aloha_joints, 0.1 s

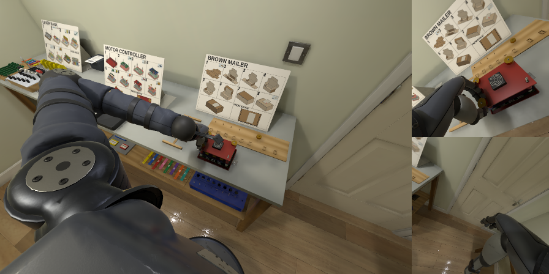R joints -8 65 54 126 80 -105 16, 357 -452 331, 0 0 -100, 100 0 0, 96, tips 15 -12 123, 21 106 124, 4 106 125, -13 107 122, -28 104 102. L joints 80 77 -109 136 30 -71 93, 405 304 91, -4 0 -100, -95 -31 4, 16, tips 17 -32 124, 24 -63 125, 6 -64 125, -9 -40 63, -21 -39 57. Torso joints 732. Base. Head 38 50. Camera 109 48 618, 50 40 -77, 62 -78 0
[1.397, 1.340, -1.894, 2.382, 0.532, -1.248, 1.625, 0.17, 0.017, -0.032, 0.124, 0.024, -0.063, 0.125, 0.006, -0.064, 0.125, -0.009, -0.040, 0.063, -0.021, -0.039, 0.057, -0.147, 1.140, 0.946, 2.208, 1.390, -1.829, 0.282, 1.00, 0.015, -0.012, 0.123, 0.021, 0.106, 0.124, 0.004, 0.106, 0.125, -0.013, 0.107, 0.122, -0.028, 0.104, 0.102, 0.732, 0.000, 0.000, 0.000, 0.670, 0.880]

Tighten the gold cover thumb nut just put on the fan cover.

[1.413, 1.473, -1.898, 2.335, 0.633, -0.880, 1.117, 0.00, 0.019, -0.068, 0.107, 0.021, -0.046, 0.118, 0.005, -0.046, 0.116, -0.010, -0.040, 0.061, -0.020, -0.039, 0.055, -0.148, 1.140, 0.945, 2.207, 1.388, -1.828, 0.282, 1.00, 0.015, -0.012, 0.123, 0.021, 0.106, 0.124, 0.004, 0.106, 0.125, -0.013, 0.107, 0.122, -0.028, 0.104, 0.102, 0.732, 0.000, 0.000, 0.000, 0.667, 0.880]
